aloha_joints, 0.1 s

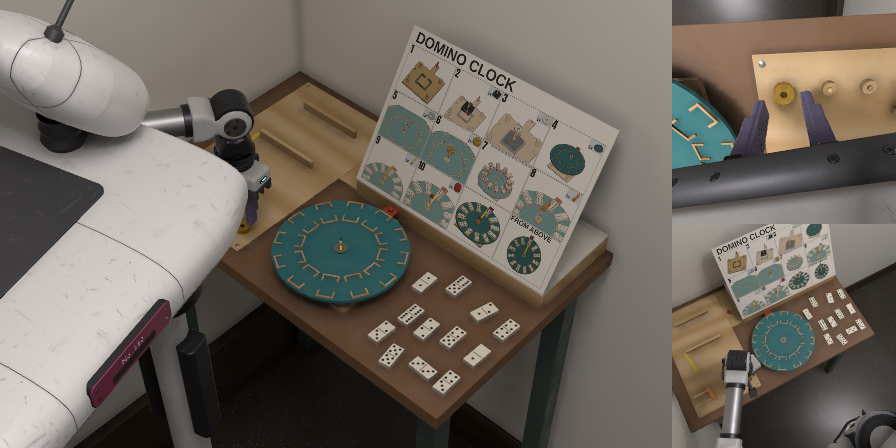R joints -76 88 95 122 95 87 -41, 636 106 43, 0 0 -100, 9 100 0, 35. Torso joints 633. Base. Camera -527 -735 1422, 62 35 -70, 47 -88 -2
[-1.324, 1.530, 1.665, 2.126, 1.659, 1.513, -0.717, 0.32, 0.633, 0.000, 0.000, 0.000]

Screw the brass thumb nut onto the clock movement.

[-1.322, 1.513, 1.698, 2.120, 1.691, 1.494, -0.716, 0.32, 0.633, 0.000, 0.000, 0.000]
